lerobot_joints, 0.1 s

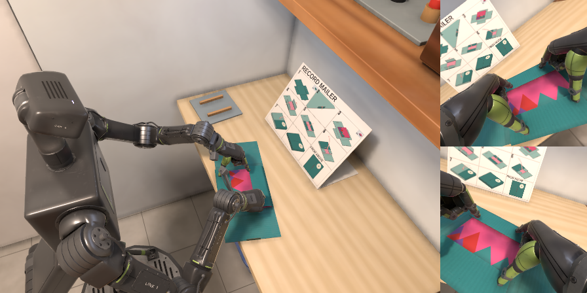R joints 33 20 -38 103 21 -75 56, 536 -52 23, 5 37 -93, 100 -9 2, 76, tips 15 -16 121, 16 106 124, 6 43 74, -10 40 66, -22 39 60. L joints 39 19 -38 104 25 -86 39, 531 69 52, 0 -15 -99, -99 13 -2, 67, tips 15 10 124, 15 -99 126, 6 -43 74, -10 -40 66, -21 -39 59. Torso joints 423. Base. Camera 226 -638 1062, 22 63 -75, 94 -34 -1
{"right_j1.pos": 33.3, "right_j2.pos": 19.6, "right_j3.pos": -38.2, "right_j4.pos": 103.1, "right_j5.pos": 21.0, "right_j6.pos": -75.3, "right_j7.pos": 56.2, "right_grip.pos": 79, "right_thumb_x.pos": 15.2, "right_thumb_y.pos": -16.4, "right_thumb_z.pos": 121.3, "right_index_x.pos": 15.9, "right_index_y.pos": 105.5, "right_index_z.pos": 123.8, "right_middle_x.pos": 6.3, "right_middle_y.pos": 43.3, "right_middle_z.pos": 74.3, "right_ring_x.pos": -9.7, "right_ring_y.pos": 40.1, "right_ring_z.pos": 66.2, "right_little_x.pos": -21.6, "right_little_y.pos": 39.1, "right_little_z.pos": 59.6, "left_j1.pos": 39.1, "left_j2.pos": 19.1, "left_j3.pos": -37.8, "left_j4.pos": 103.9, "left_j5.pos": 25.0, "left_j6.pos": -85.6, "left_j7.pos": 39.1, "left_grip.pos": 69, "left_thumb_x.pos": 15.2, "left_thumb_y.pos": 10.4, "left_thumb_z.pos": 123.6, "left_index_x.pos": 15.4, "left_index_y.pos": -99.2, "left_index_z.pos": 125.7, "left_middle_x.pos": 6.1, "left_middle_y.pos": -43.3, "left_middle_z.pos": 74.4, "left_ring_x.pos": -10.3, "left_ring_y.pos": -39.7, "left_ring_z.pos": 65.9, "left_little_x.pos": -21.5, "left_little_y.pos": -38.7, "left_little_z.pos": 59.3, "t1.pos": 422.5, "forward.pos": 0.0, "left.pos": 0.0, "turn_left.pos": 0.0}

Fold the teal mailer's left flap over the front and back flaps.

{"right_j1.pos": 33.2, "right_j2.pos": 19.6, "right_j3.pos": -38.3, "right_j4.pos": 103.0, "right_j5.pos": 21.1, "right_j6.pos": -75.3, "right_j7.pos": 56.1, "right_grip.pos": 78, "right_thumb_x.pos": 15.5, "right_thumb_y.pos": -16.3, "right_thumb_z.pos": 121.2, "right_index_x.pos": 15.6, "right_index_y.pos": 105.5, "right_index_z.pos": 123.9, "right_middle_x.pos": 6.3, "right_middle_y.pos": 43.3, "right_middle_z.pos": 74.4, "right_ring_x.pos": -9.8, "right_ring_y.pos": 40.1, "right_ring_z.pos": 66.3, "right_little_x.pos": -21.4, "right_little_y.pos": 39.2, "right_little_z.pos": 59.6, "left_j1.pos": 39.2, "left_j2.pos": 19.0, "left_j3.pos": -37.8, "left_j4.pos": 103.7, "left_j5.pos": 25.0, "left_j6.pos": -85.4, "left_j7.pos": 39.0, "left_grip.pos": 69, "left_thumb_x.pos": 15.3, "left_thumb_y.pos": 9.4, "left_thumb_z.pos": 123.7, "left_index_x.pos": 15.4, "left_index_y.pos": -102.3, "left_index_z.pos": 124.4, "left_middle_x.pos": 6.1, "left_middle_y.pos": -43.5, "left_middle_z.pos": 73.8, "left_ring_x.pos": -9.9, "left_ring_y.pos": -39.8, "left_ring_z.pos": 65.3, "left_little_x.pos": -21.2, "left_little_y.pos": -39.0, "left_little_z.pos": 58.9, "t1.pos": 422.5, "forward.pos": 0.0, "left.pos": 0.0, "turn_left.pos": 0.0}
